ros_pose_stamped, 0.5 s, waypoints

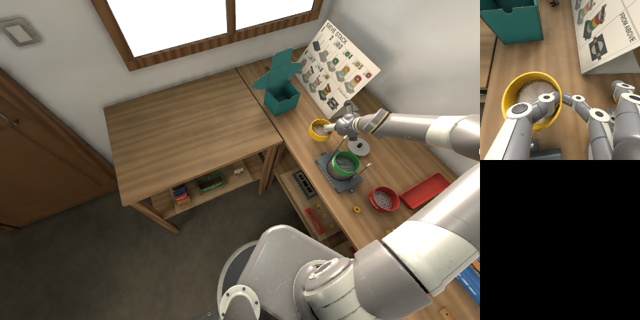R 745 133 81, 41 45 -79, 73 -68 -1, 0, tips 0 -9 175, 30 101 174, 0 10 177, -30 101 174. Base. Camera -4 190 876, 41 24 -88, 51 -86 0
pose: {position: {x: 0.7450, y: 0.1335, z: 0.0811}, orientation: {x: -0.868, y: -0.378, z: -0.294, w: 0.132}}
gripper: {position: 0.0000}
thumb: {thumb_x: 0.0000, thumb_y: -0.0091, thumb_z: 0.1750}
index: {index_x: 0.0303, index_y: 0.1014, index_z: 0.1737}
middle: {middle_x: 0.0000, middle_y: 0.0098, middle_z: 0.1769}
ring: {ring_x: -0.0303, ring_y: 0.1013, ring_z: 0.1737}
base: {forward: 0.0000, left: 0.0000, turn_left: 0.000}

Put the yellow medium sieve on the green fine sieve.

pose: {position: {x: 0.7449, y: 0.1343, z: 0.0999}, orientation: {x: -0.868, y: -0.378, z: -0.294, w: 0.133}}
gripper: {position: 0.0002}
thumb: {thumb_x: 0.0000, thumb_y: 0.0150, thumb_z: 0.1613}
index: {index_x: 0.0303, index_y: 0.0992, index_z: 0.1750}
middle: {middle_x: 0.0000, middle_y: -0.0251, middle_z: 0.1551}
ring: {ring_x: -0.0303, ring_y: 0.0991, ring_z: 0.1750}
base: {forward: 0.0001, left: 0.0000, turn_left: 0.000}
